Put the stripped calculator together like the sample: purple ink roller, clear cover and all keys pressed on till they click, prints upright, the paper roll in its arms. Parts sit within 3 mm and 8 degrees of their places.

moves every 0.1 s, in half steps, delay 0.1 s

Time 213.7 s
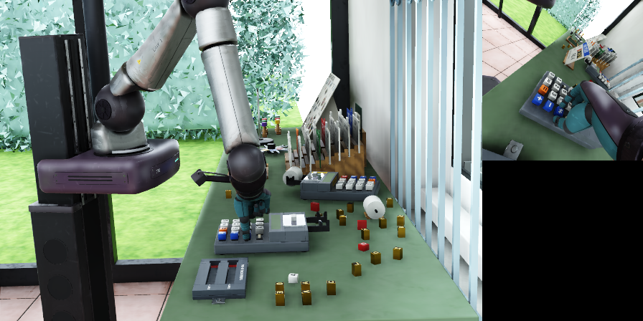C512 R498615594501599516506484599010t517528625i515562625m506545563r490543556l478542551e483486583

R498466512468500501500
R498472510472500501500
R498484506482500500500i500503500m500500501
Rt499501500i500498499m500501503r500498503l500499501
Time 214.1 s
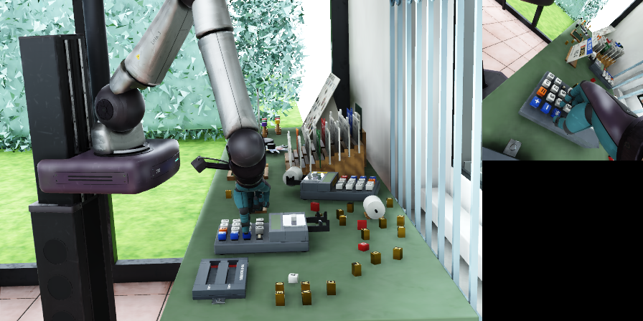C512 R498611595500600503506497600013t517528625i515568627m506545563r490543556l478542551e480479591

Ri500497499m500499506r500498506l501498505
Ri500497499m500499504r500499504l500498504
Rm500499507r500500503l501498504
R498500500t499506500i501493500m500499506r500499505l500499505
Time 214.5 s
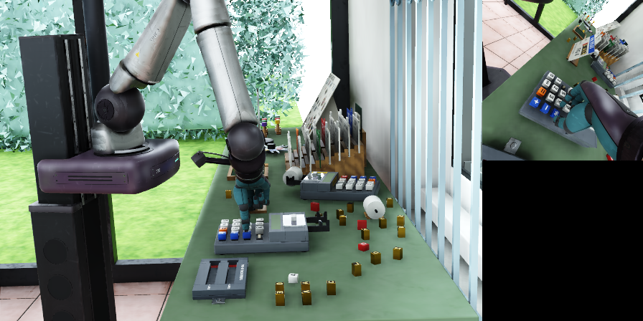C512 R498611595500600500506500600011t516529625i515566626m506544568r490541561l479540555e479478593

R498502500
R498506500i501494500
R498508500t501509497i501491497l500501500
R498510500t500501500i500499500l501500500
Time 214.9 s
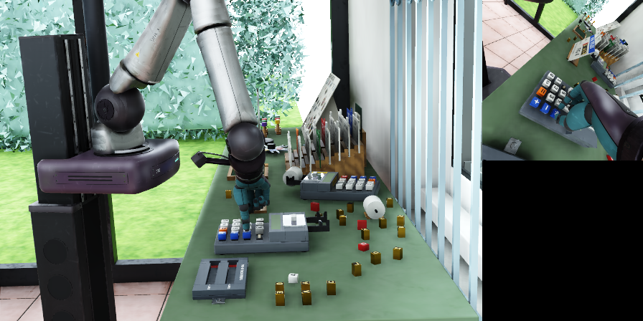C512 R498611595500600500506500600001t515535625i516559626m507543574r490540566l479539559e479478592

R498508500
R498510500l500500501
R498510500t500499500i500501500
R498512500
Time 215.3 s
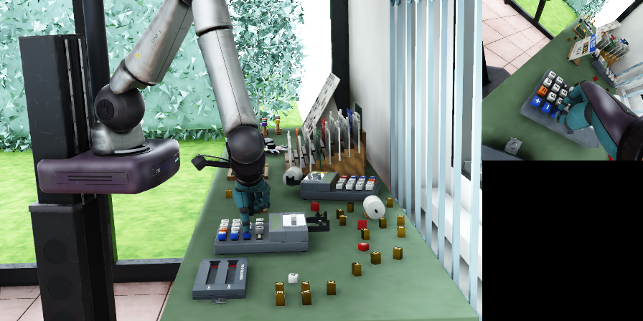C512 R498613595500600500506500600000t515535625i516558626m507543574r490540566l479539560e480479592

R498514500
R498516500
hold
hold
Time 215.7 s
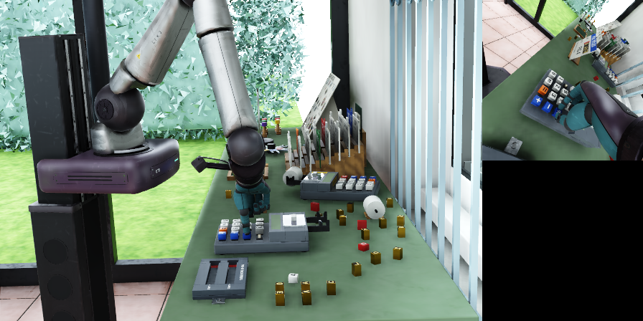C512 R498613595500600500506500600000t515536624i516559626m507543574r490540566l479539560e481480591

hold
R498504500t501494501i499504499
R498494500t501480501i499517499
R498484500t501476501i499520499
R500472498t500479500i499516500
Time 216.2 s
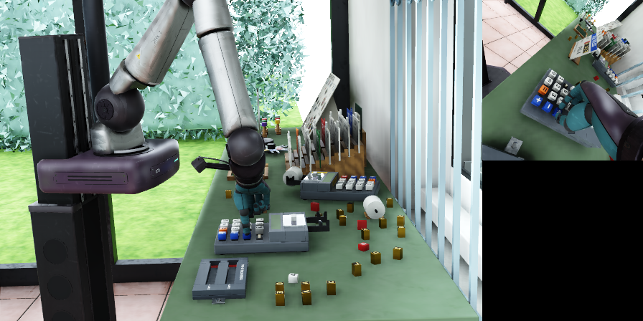C512 R498613595500600500506500600013t515526625i516564624m507543574r490540566l479539560e480480592

R506460486502502500500t500496500i499513501
R515456464504504500500t500504500i500502501
R534464423506508500500i500497501
R548480389510510500500t499503500
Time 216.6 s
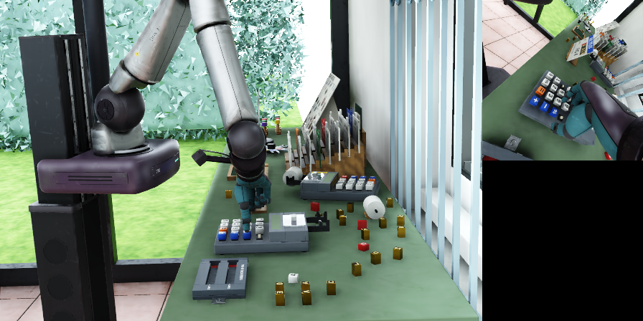C512 R499608592500600501507499600029t516517625i515579625m507543574r490540566l479539560e478477592

R559498363512512498500i500497500
R563510351514512498500e530576409
R563520349514514498500i500499500e528588403
R563526351514514498500e524600400
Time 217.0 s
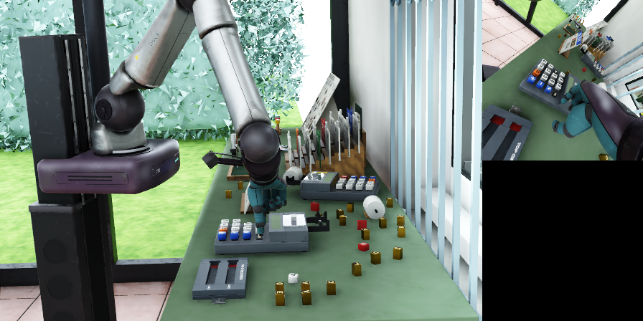C512 R507607575501600506513493599025t515519625i515575625m507543574r490540566l479539560e481484584

R557534363512512496500
R550540383510510496500
R536542417
R521538450504504498500
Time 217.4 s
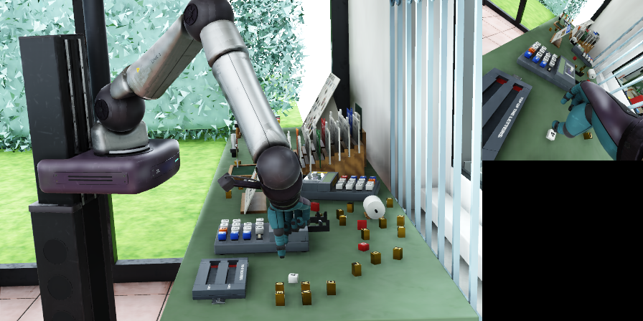C512 R517611553502599514519486597025t515519625i515575626m507543574r490540566l479539560e485499570

R510526478
R502514492
hold
hold
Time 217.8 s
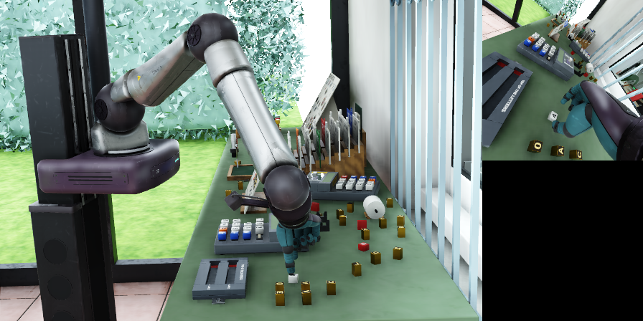C512 R520616547503599516521484597025t515519625i515575626m507543574r490540566l479539560e486507565

hold
R498514500t500505500i500494500
R500528500
R500536500t500505500i500494500
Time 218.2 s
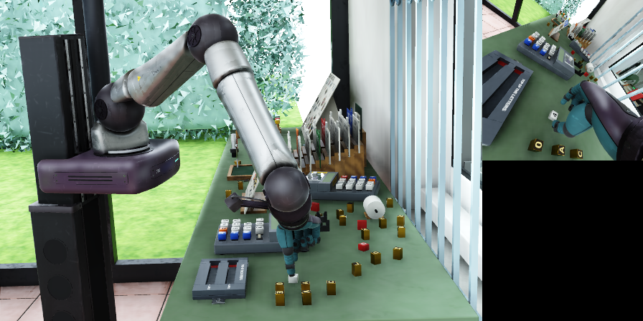C512 R520618547503599516521484597020t515522625i515571626m507543574r490540566l479539560e486509564

R500534502t500505500i500494500
R498522502t500505500i500494500
R498512502t500505500i500494500
Rt500505500i501493500
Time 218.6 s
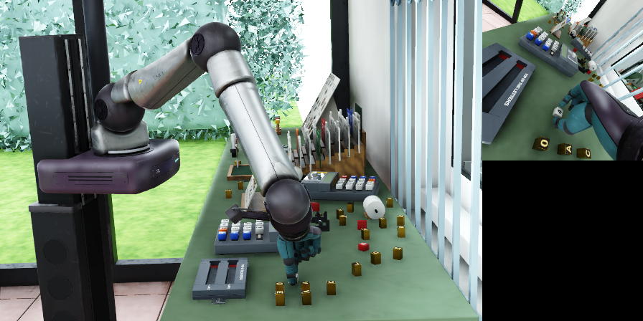C512 R520622547503599516521484597012t515527625i515565626m507543574r490540566l479539560e487512563

Rt500505500i501494500
Rt500505500i501493500
Rt500503499i500496499
Rt501507498i501492497m500500499r500501499l500500498
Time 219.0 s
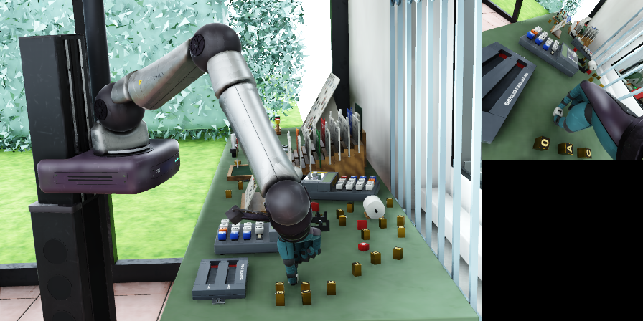C512 R520623547503599515521484597006t515530625i516560627m507543574r490540566l479539560e487512563

Rt501511496i502489495m500500497r500500497l501500497
Rt501513496i502489496
Rm500500497r500500497l501501497
R498496502500502500500m500500497r500500497
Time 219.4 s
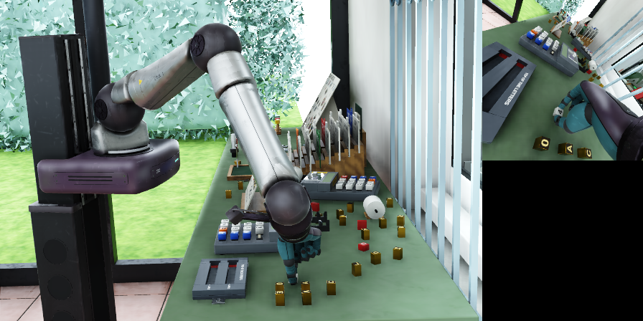C512 R520623547503599516521484597005t515531624i516559625m507543571r490540563l479539557e487512563

R498484506500506500500m500500497l500500498
R496470512500512500500m500500497r500500497l500500498
R489456528500532500500
R485452544500550500500m500500497r500501497l500501498e464414523
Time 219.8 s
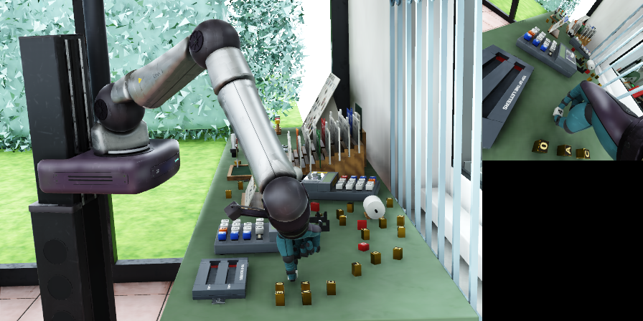C512 R520620548504599515526484595005t515531624i516559625m507544567r491540559l479540554e486508565

R479454558500568500500
R477460566500578500500m500500497l500501498
R477466572500584500500r499501498l500501498
R477470574500586500500
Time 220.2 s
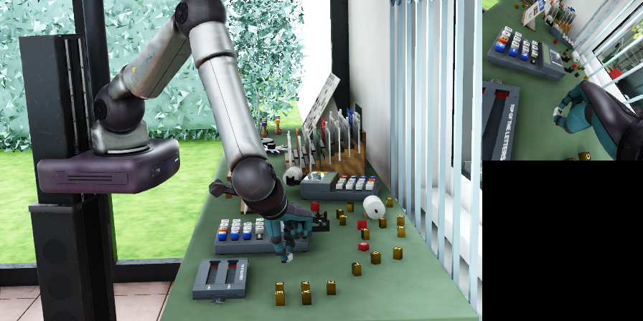C512 R517613557510599513560484578005t515531624i516559625m507544564r490541557l478541552e479493570

R477474574500586500500m500501499r499501499
R475476572500584500500
R473478573500584500500
R473480573500584500500
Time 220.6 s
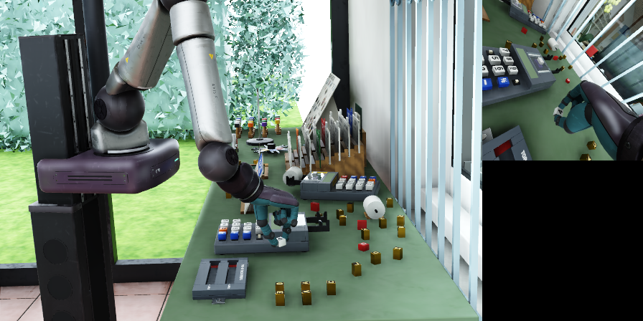C512 R515610567514599508586484549006t515531624i516559625m507545563r490542556l478542551e473483575

R473480573500586502500
R473482573500586502500
R475484572500584502500
R475486570500584502500
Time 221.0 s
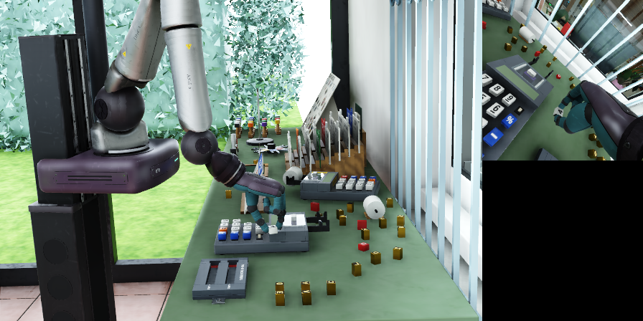C512 R511607578516599501599484506006t515531624i516559625m507545563r490542556l478542551e468475583

R475486566500582500500
R475486562500580500500
R475486560498576500500
R477488558498574500500
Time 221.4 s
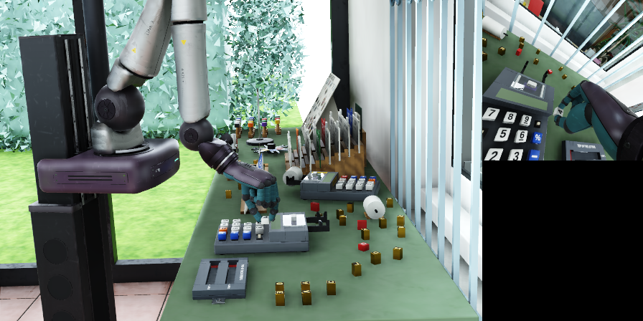C512 R508605589515599495592484464006t515531624i516559625m507545563r490542556l478542551e472471599

R477488558498574502500
R479490558500574500500e489492630
R479490558500574500500e484494620
R481492562500574500500e484498600
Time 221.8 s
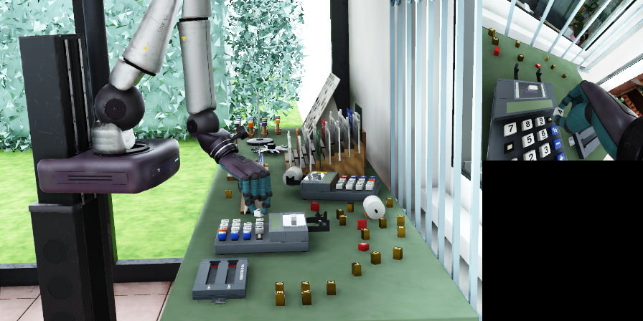C512 R505603597511599489572484432006t515531624i516559625m507545563r490542556l478542551e473469618

R483494564500576500500e489502574
R483498568502580500500
R481504570502584500500
R479512570502582500500t502512497m500501499r500501499
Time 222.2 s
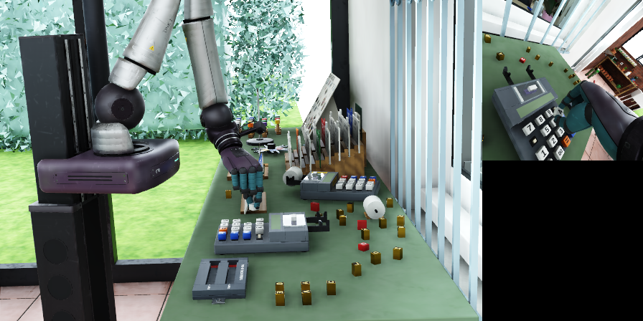C512 R502602606507599485540484410006t515531624i516559625m507545563r490542556l478542551e471469632

R479524566502576502500
R483532552502562502500
R489538534502542502500
R494532518500524500500
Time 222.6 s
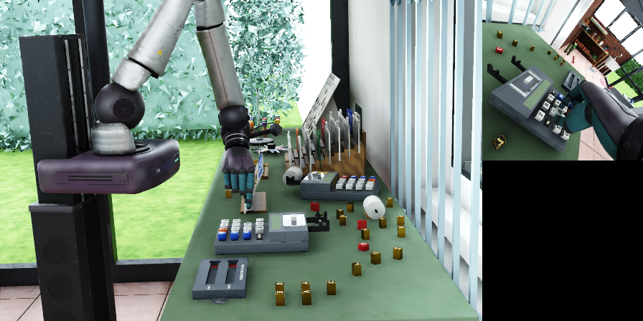C512 R499606617500599484500484401006t515531624i516559625m507546562r490542556l478542551e478475637

R498520506500512500500
hold
hold
R498500498
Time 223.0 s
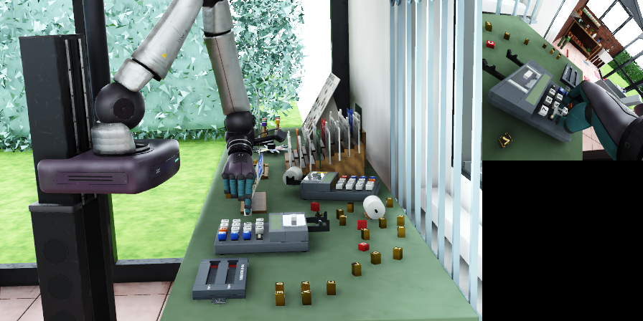C512 R499609618499599484495484401006t515531624i516559625m507546562r490542556l478542551e481477638

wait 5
R498498496
hold
hold
hold
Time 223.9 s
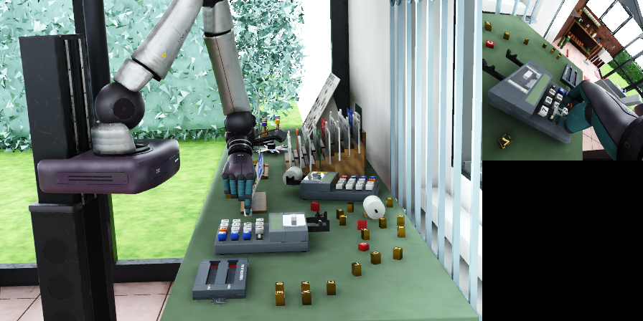C512 R499609617499599484495484401006t515531624i516559625m507546562r490542556l478542551e481477638

R498502500
R498512502
R498522502500502500500
R498528502
R498526500
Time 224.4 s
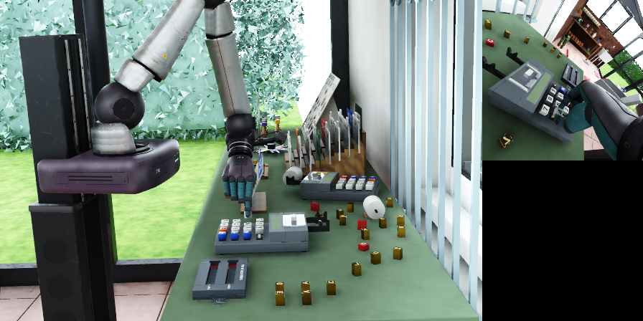C512 R499611618499599484495484401006t515531624i516559625m507546562r490542556l478542551e482478639

R498522500
R498516500
R498512500
R498508498
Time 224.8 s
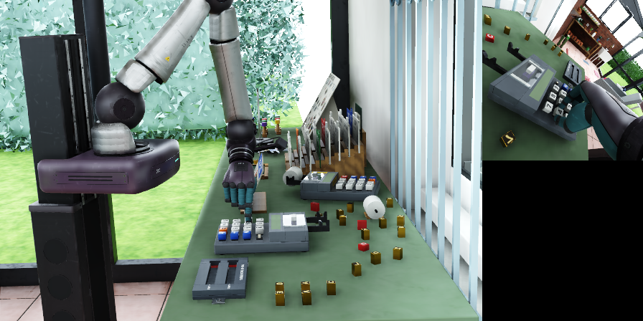C512 R499614618499599484494484401006t515531624i516559625m507546562r490542556l478542551e485482640

R498504498
hold
hold
Rt501506498i501494498
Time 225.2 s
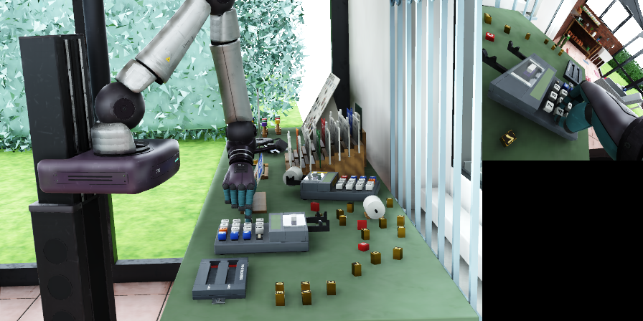C512 R499615618499599484494484401006t515531624i516559625m507546562r490542556l478542551e486482640

Rt499500500i500499500
Rt500498500i500502500
Rt500497500i500503500
hold
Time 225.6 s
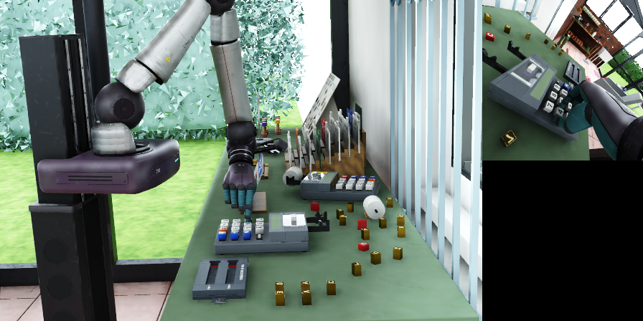C512 R499615618499599484494484401009t515529624i516560625m507546562r490542556l478542551e486482640

hold
Rt500501500i499503500
R498500500
R498498500i499504501
R498494500
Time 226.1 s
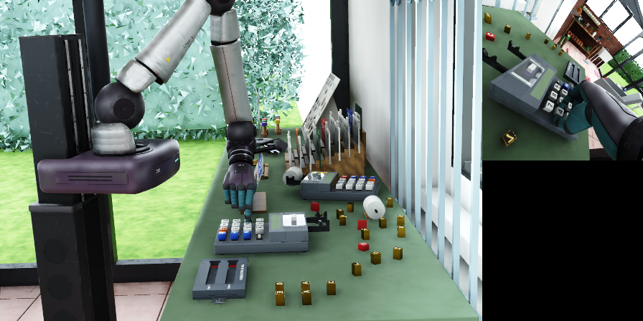C512 R499615618499599484494484401009t515529624i516561625m507546562r490542556l478542551e486483641

R498484498510500498500
R498472492526500497500i499504501
R498468490532500497500
R498476492526500497500i500501500
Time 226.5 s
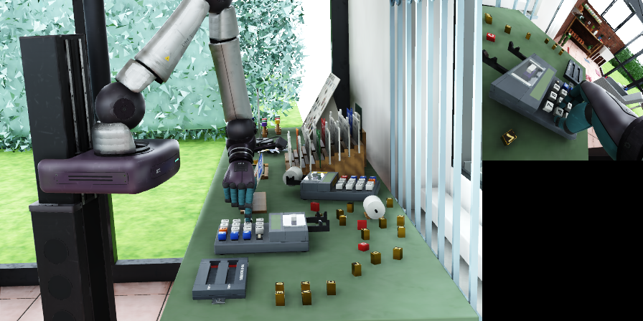C512 R499613618500600491494491401011t515529624i515565626m507546562r490542556l478542551e482477635

R498486496m500499505r500500503l500500503
R498494498506500500500i500499499m500498507r500499504l500499503
Rm500497506r500498507l501498506
Rm499499505r500499504
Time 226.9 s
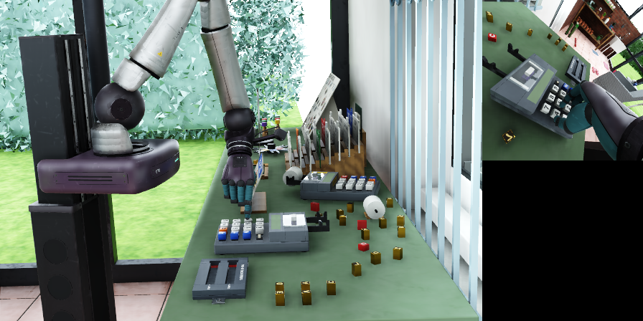C512 R499611618500600499494499400010t515529624i515565626m507544566r490542558l478541553e479474632

Rm499500505r500500504l500500503
R498500500t500505500i501496500m499501505r500500504l500499503
R498504500m500501503
R498508500i501495500r500499502
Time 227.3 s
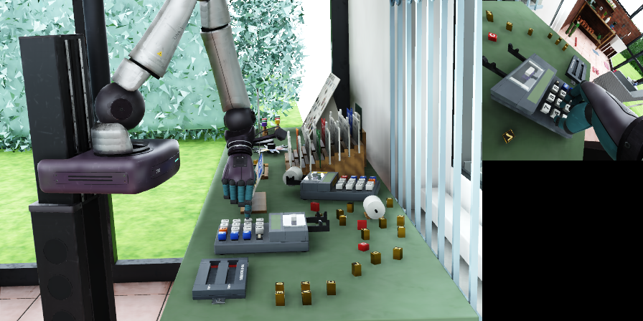C512 R499611618500600500494500400007t515531624i516563625m506543573r490541565l478539559e479474631

R496508498t500503499i500496499
R498508498t501516495i502485495m500500498r500500498l501501498
R498508498t500506498i500494498m500500499r500500499l501500500
R498510498t502518493i503483493m500500498r500500498l500501498
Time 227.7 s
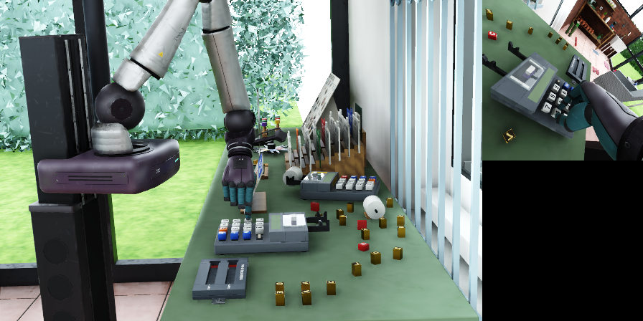C512 R499612618500600500494500400000t516541622i517553623m506544573r490540565l479539559e480475632

R498512500t500493502i499507502m500500502r500500502l500500501
R498512500t500497501i499504501m500500501r500500501l500501500
R496516500t501507498i501493498m500500499r500500499l500500499
Rt502519492i503481492m500500497r500500497l501500497
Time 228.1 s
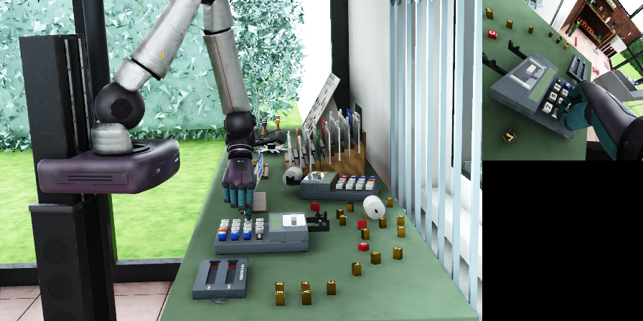C512 R499613618500600500494500400000t516541622i517553623m506544574r490540566l479540559e481476632

R498516500t503526487i505475486m500500497l501500497
Rt503523489i504478488m500500497r500500497
Rt502517493i502483492m500500497r500500497l500500498
Rt502512495i502488494m500500497l500500498
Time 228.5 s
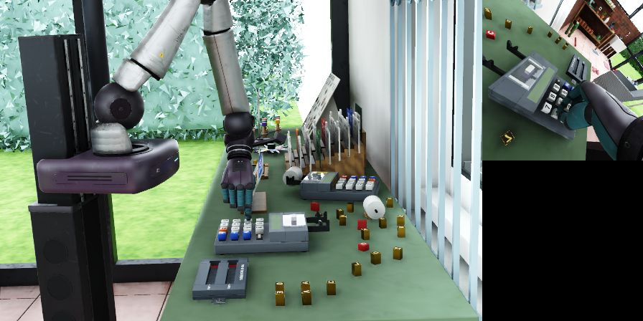C512 R499613617501600499494499400000t515543622i517551623m506544570r490540562l479540556e481476632

Rt501508497i501492497m500500497r500500497l500501498
Rt501504499i500495499m500500497l500501498
R500512502t501501500i500497500m500500499l500500499
R498504502t501492502i499507502m500500502r500500502l500500502
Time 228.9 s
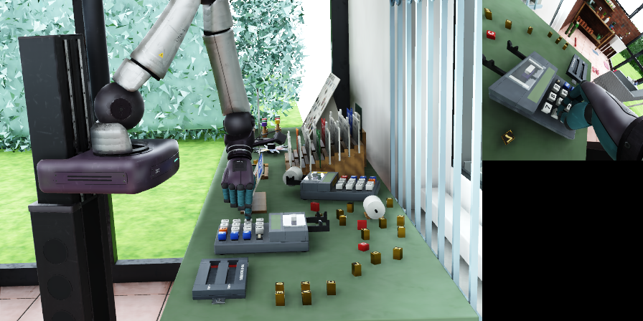C512 R499613617501600499494499400000t515543622i517552623m506544566r490540559l479541553e481476632

R498494502t500481502i498519502m500500505r500500504l500499504
R498484502t500478502i498522502m500500504r500499504
R502466496t500479501i498520501r500500502
R510444492502496500500t500491500i499509500m500500502r500500502l500500502e450460479
